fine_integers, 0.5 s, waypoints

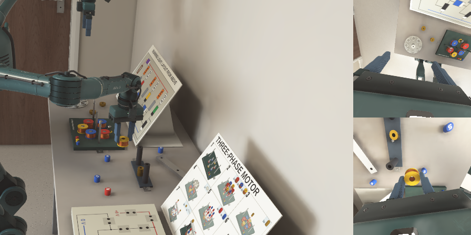R 529 -211 101, -1 0 -100, -97 -24 1, 39. L 448 348 332, 0 0 -100, 0 -100 0, 110. Base. Camera 188 -1735 896, 30 86 -41, 95 -27 13
52870,-21057,10137,24708,-19277,-183,3886,44805,34808,33241,-31416,-8,9,11000,0,0,0

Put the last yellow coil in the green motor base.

51989,-1045,9452,24749,-19303,-84,80,44804,34795,33251,-31421,-4,11,11000,-7,-14,0
